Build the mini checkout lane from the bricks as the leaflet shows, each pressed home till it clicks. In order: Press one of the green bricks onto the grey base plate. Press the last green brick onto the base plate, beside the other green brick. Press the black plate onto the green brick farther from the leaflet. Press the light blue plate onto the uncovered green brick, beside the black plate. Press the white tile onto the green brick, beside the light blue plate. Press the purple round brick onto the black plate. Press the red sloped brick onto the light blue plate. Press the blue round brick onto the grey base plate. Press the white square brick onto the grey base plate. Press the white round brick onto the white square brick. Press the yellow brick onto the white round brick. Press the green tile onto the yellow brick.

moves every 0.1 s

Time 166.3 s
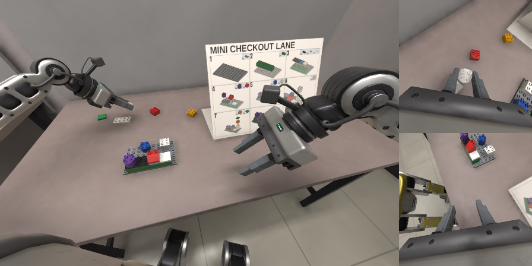C546 R526568291441581499499500600048e619547259 L438575357547577544568501427030e383548269

L541491462499516499500e498499496
L541493462499516500500
L542496462500517500500
L541499462500517499500
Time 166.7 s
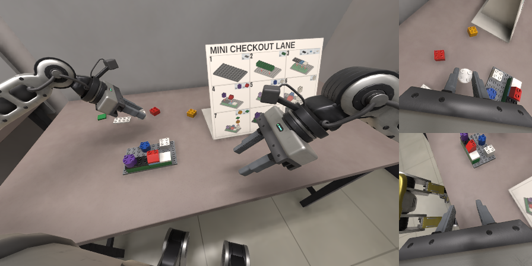C546 R526568291441581499499500600048e619547259 L456572340556577531548501412030e382548268

L540502462500516499500
L538505463500515500500
L531510470500513500500
L523515478499510500500
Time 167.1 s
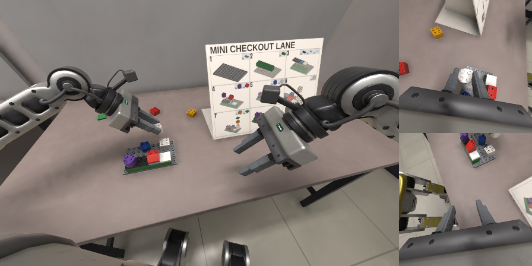C546 R526568291441581499499500600048e619547259 L472574324562577518527501404030e385553270

L513515488
L505511496500502500500
L501506499
hold
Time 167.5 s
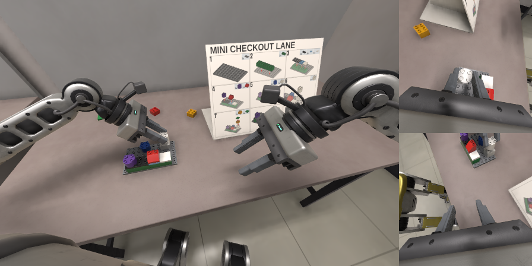C546 R526568291441581499499500600048e619547259 L476579321563577514522500402030e386556271

hold
hold
L499502501500499500500
L498503501
L498503501
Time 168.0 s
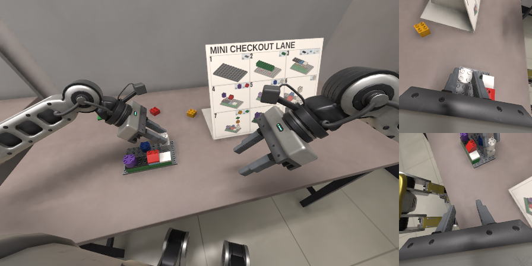C546 R526568291441581499499500600048e619547259 L475580321563577515523500403030e386556270

L500503500
L500503500
L500503500
L500505500
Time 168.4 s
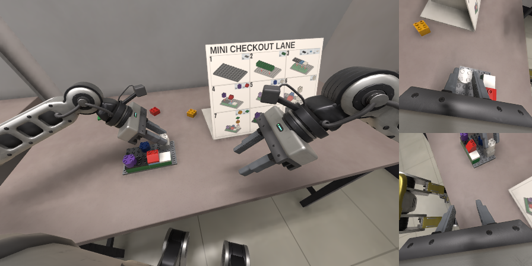C546 R526568291441581499499500600048e619547259 L475581322563576515523500403030e386556270

L500508499499500501500
L500511498
L500513497498500502500
L499512497
